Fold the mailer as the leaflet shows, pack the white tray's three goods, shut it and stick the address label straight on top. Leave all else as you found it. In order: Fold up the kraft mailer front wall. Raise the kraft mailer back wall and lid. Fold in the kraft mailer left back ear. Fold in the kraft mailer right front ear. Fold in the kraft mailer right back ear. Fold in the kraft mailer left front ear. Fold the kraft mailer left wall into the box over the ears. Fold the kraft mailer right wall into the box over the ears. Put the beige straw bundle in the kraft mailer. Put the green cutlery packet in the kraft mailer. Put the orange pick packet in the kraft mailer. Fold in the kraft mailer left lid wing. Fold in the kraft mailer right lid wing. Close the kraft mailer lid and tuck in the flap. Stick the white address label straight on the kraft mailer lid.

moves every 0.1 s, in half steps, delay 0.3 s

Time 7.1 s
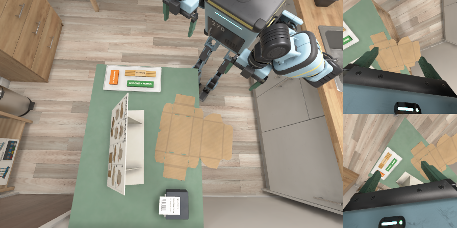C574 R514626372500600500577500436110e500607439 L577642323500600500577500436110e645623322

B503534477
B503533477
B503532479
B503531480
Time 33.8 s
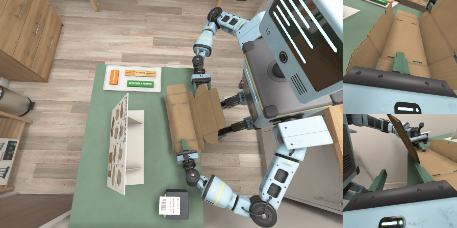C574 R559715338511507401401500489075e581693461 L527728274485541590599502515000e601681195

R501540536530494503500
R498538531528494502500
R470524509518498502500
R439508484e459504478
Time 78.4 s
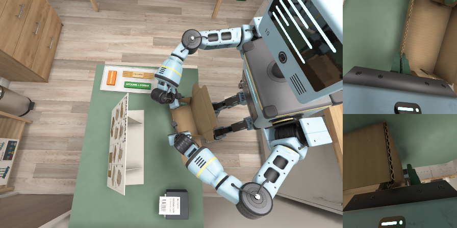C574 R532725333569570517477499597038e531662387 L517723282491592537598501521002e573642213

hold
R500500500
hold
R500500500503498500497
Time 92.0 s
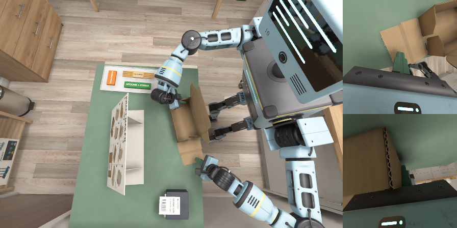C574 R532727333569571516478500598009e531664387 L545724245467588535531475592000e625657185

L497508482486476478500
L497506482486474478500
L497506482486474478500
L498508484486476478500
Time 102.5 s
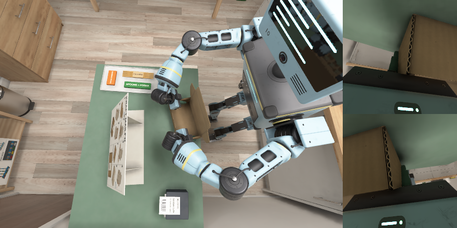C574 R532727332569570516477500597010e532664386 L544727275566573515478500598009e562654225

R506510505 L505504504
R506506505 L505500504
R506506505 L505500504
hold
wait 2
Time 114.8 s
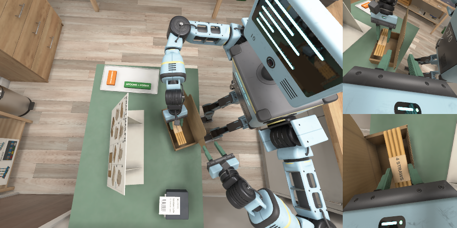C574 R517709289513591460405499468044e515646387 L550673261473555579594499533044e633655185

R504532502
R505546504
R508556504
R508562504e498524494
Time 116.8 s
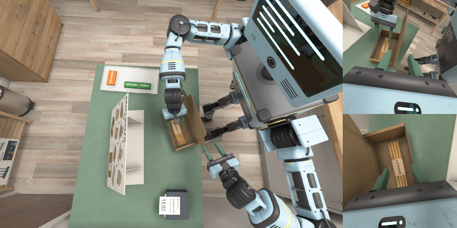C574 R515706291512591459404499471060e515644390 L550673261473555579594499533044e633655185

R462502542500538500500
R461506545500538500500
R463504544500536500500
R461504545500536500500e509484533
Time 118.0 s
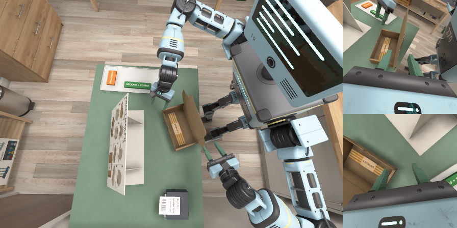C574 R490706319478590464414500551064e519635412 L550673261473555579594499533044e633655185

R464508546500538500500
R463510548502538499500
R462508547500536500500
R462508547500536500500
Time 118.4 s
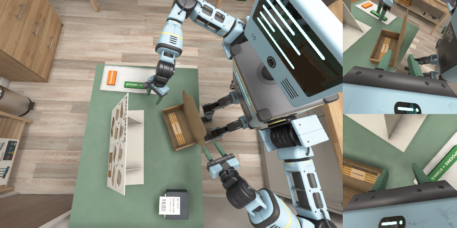C574 R482708329469591471432500574064e521635416 L550673261473555579594499533044e633654185

R463508548500538500500
R463508548501538502500e504494505
R465508547501536502500
R465508547500536500500
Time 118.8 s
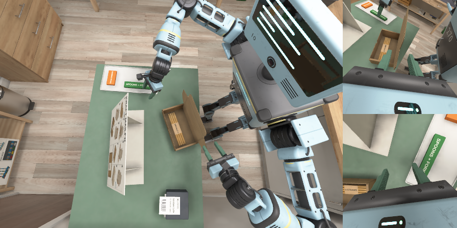C574 R473710341462591482459500591064e522636419 L550673261473555579594499533044e633655185

R466510549500538500500
R465508550500538500500
R467508546500536500500
R472508537502528499500
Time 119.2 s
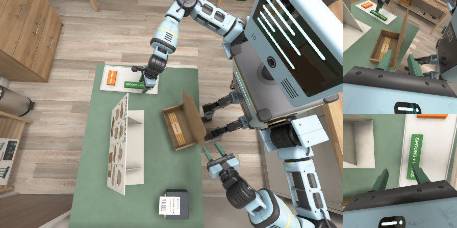C574 R465711352458591494487500599064e522636419 L550673261473555579594499533044e633654185

R481504526500520500500
R491500514
R496500505500504500500
hold
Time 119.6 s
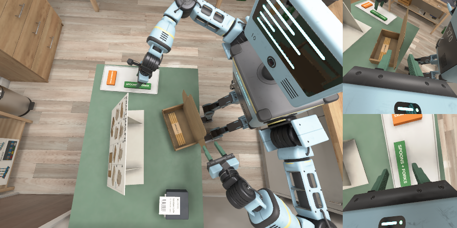C574 R459713359458591502506500600064e521638419 L550673261473555579594498533044e633654185

hold
R499514498e499498496
R499528498
R497538500501500502500
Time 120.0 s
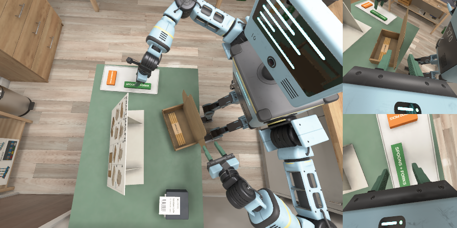C574 R459713359458591503507500600064e521638419 L550673261473555579594499533044e633654185

R497546500501500502497
R497552500
R497548500
R498538501e493532497
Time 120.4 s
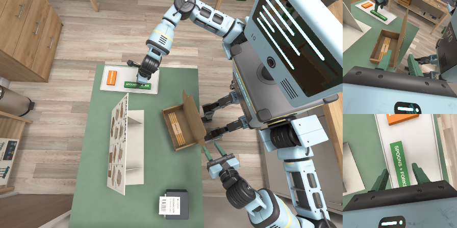C574 R459721359458590503507499600064e520641417 L550673261473555579594499533044e633655185

R500528500e497532507
R500516500
R500504500500502500497
hold
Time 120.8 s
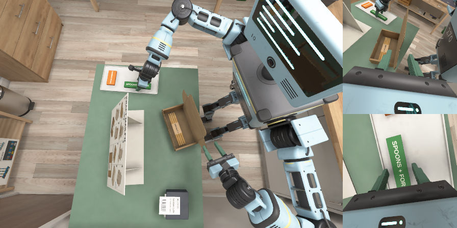C574 R458729359458590503507500600061e519647417 L550673261473555579594499533044e633655185

R500500500500500500497
hold
R500500500500500500497
R500500500
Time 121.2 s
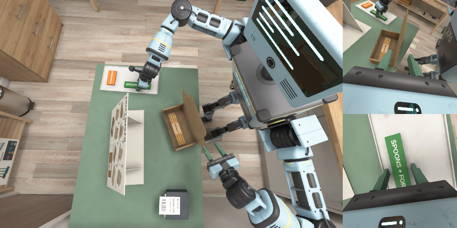C574 R458730359458590504508500600055e518648417 L550673261473555579594499533044e633655185

R500500500500500500497
hold
R500500500500500500497
hold
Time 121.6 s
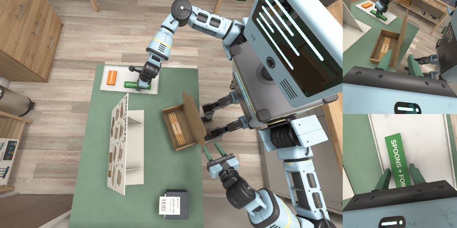C574 R458730359458590504508500600049e518648417 L550673261473555579594499533044e633655185

R500500500500500500497
hold
R500500500500500500497
hold
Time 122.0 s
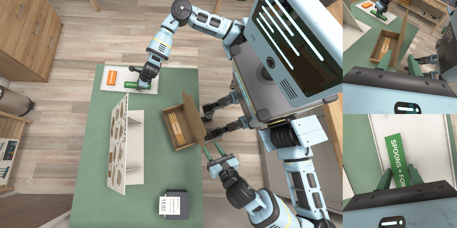C574 R458730359458590504508500600043e518648417 L550673261473555579594499533044e633655185

R500500500500500500497
hold
R500498500500498500500
R506486501500490500500
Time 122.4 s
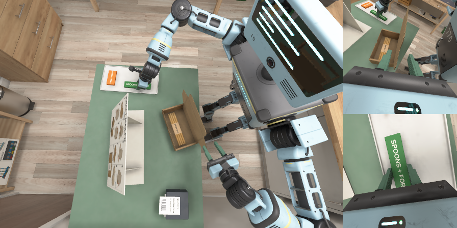C574 R458730359458590504508500600040e518648417 L550673261473555579594499533044e633655185

R514472502500482500500
R520458503500472500500
R524452502500466500500
R526452496500464500500
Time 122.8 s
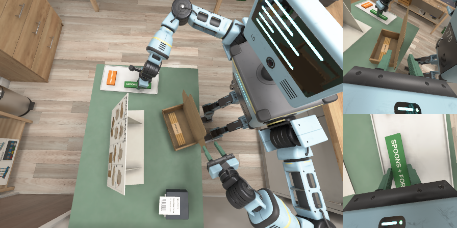C574 R460726359457590499498499600039e520646420 L550673261473555579594498533044e633655185

R527458486500464500500
R529468472500464500500e511480512
R531478461499464498500
R534482451499464498500
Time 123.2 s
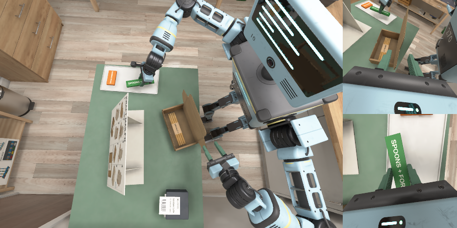C574 R465717358458590489473499596039e524642428 L550673261473555579594499533044e633655185

R534488444500464500500
R536490440500464500500
R536488440502464499500
R534488441500464500500e490490473
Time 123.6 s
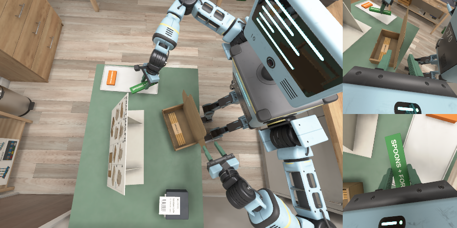C574 R473713348463590478448500585039e524640427 L550673261473555579594499533044e633655185

R534490441500464500500
R535490443500464500500
R535490443499464498500
R537490442500464500500
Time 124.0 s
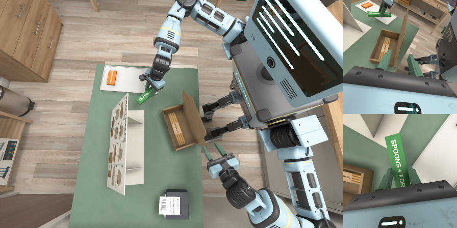C574 R481710333472591468424499565039e522638422 L550673261473555579594499533044e633655185

R538490443500464500500
R541492444500464500500
R540498446500464500500e490502465
R543500447500464500500e489502464
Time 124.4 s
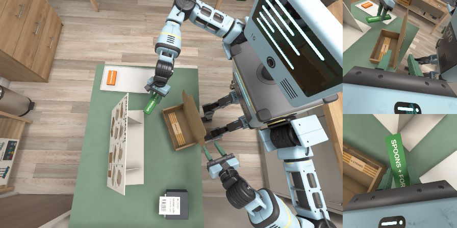C574 R490708321482591462409499541039e520639415 L550673261473555579594498533044e633655185

R546502447499464498500e489506461
R547504446499464498500
R549506448500464500500
R547502449500464500500
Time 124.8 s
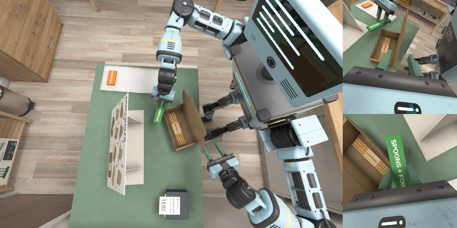C574 R498707310492591458402500518039e517640407 L550673261473555579594499533044e633655185

R547504449500464500500
R547506449500464500500
R545504450500464500500
R537502459500472500500
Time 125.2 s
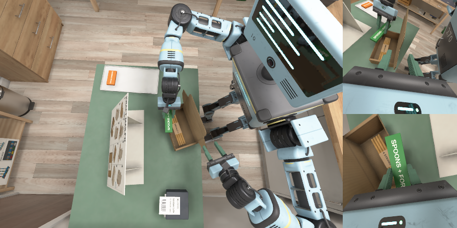C574 R509709299504591458400500490039e515643397 L550673261473555579594499533044e633655185

R527502473500480500500
R515502487
hold
hold
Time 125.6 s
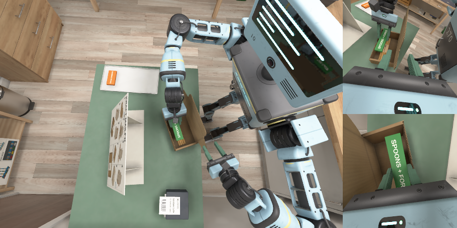C574 R517709290513591460405500469039e515646388 L550673261473555579594499533044e633655185

hold
R500512500
R503528500
R504542502
R507548503e498518494
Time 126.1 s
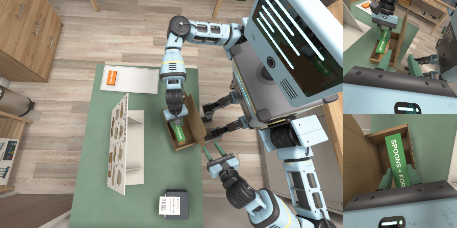C574 R518710290513591460405500468039e514647388 L550673261473555579594499533044e633655185

R507550503e499516498
R505550504
R502542503
R501528502500500500513
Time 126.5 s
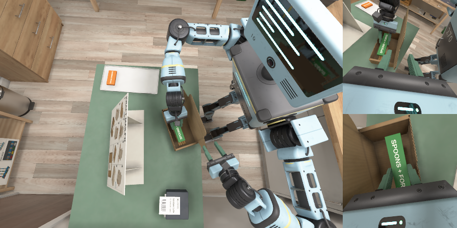C574 R519719290513591460405500468039e514651387 L550673261473555579594498533044e633655185

R500514500
hold
hold
R500496500
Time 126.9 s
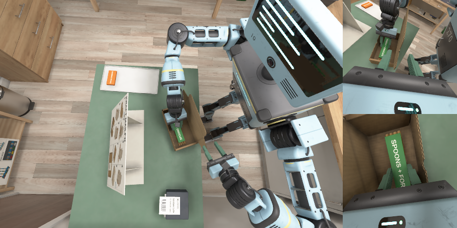C574 R520727291513591460405500468051e514654386 L550673261473555579594498533044e633655185

R497472500
R493446497
R489424498
R484414502500500500526
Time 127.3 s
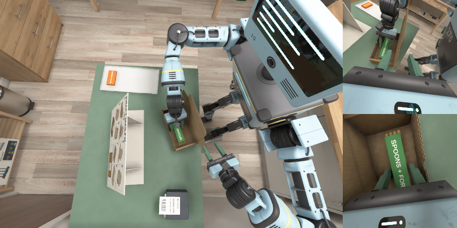C574 R519723290513591460405500468052e514653387 L550673261473555579594498533044e633655185

R473424510498506501500
R464444518498514501500
R453466531497524502500e505474538
R445482540495532504500e507476547
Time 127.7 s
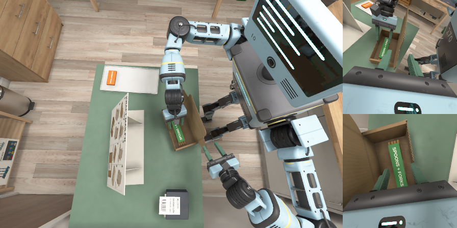C574 R514707292511590459404499471078e515646390 L550673261473555579594499533044e633655185

R439496546495536504500
R437506550497536502500
R435504550495536504500
R434504552495536504500
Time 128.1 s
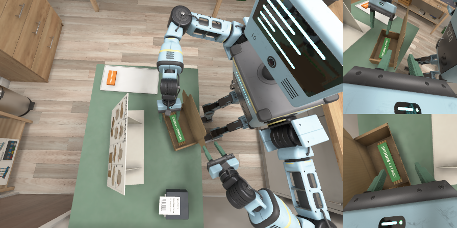C574 R502703301499589455400496495078e516641399 L550673261473555579594498533044e633655185

R434504552495536504500
R434504552495536504500e510494537
R435506554495536504500e511492532
R437504553496536505532
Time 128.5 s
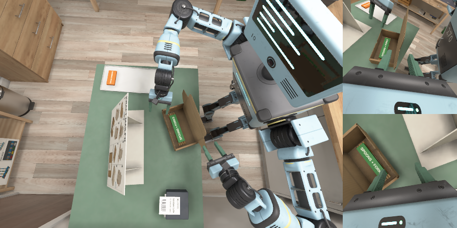C574 R489704310486588454402495519078e517641409 L550673261473555579594499533044e633655185

R437504553496536505500
R435506554495536504500
R434506552495536504500
R435508554495536504500
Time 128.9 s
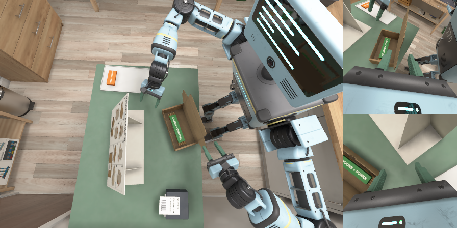C574 R473705324469585457413493549099e519640416 L550673261473555579594499533044e633655185

R438508554495536504500
R436508556496536505500e502500506
R436508556498536504500
R436506556497536502500
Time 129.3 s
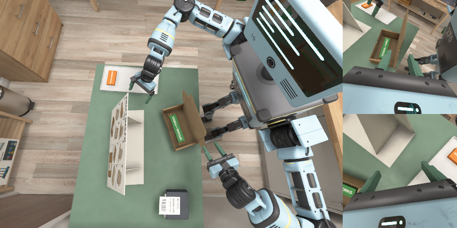C574 R461707334458583463428493569110e520643420 L550673261473555579594499533044e633655185

R438508554495536504500
R436508556496536505500
R438508554496536505500
R439508556495536504500e493510487
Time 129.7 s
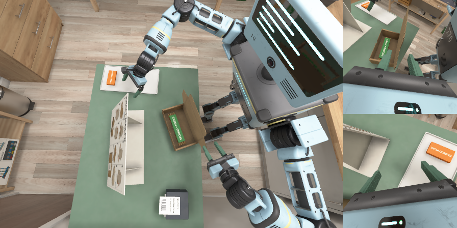C574 R446709346447581474450494586110e520644420 L550673261473555579594499533044e633655185

R439506556495536504500e494508485
R438506557496536505500e492508479
R441510555496536505500
R441506555495534504500
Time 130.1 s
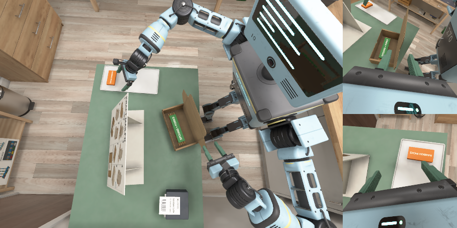C574 R431710360439578489479497598110e519646417 L550673261473555579594499533044e633654185

R453506544497528502500
R467504533500520503500
R484502516500510503500
hold
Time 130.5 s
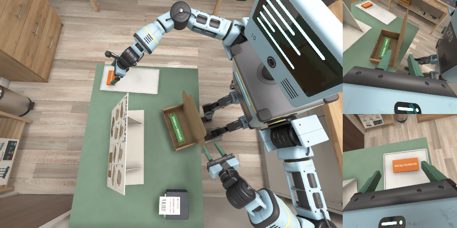C574 R419712370436577502502499600110e517650412 L550673261473555579594498533044e633654185

hold
R497512500501502502500
R494526502501502504500
R493538500500502507500
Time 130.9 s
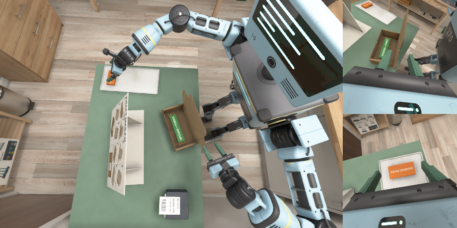C574 R418712372435576503505500600110e516651410 L550673261473555579594499533044e633654185

R491544501500504510497
R493548500501504509500
R494548502500502507497
R497538502
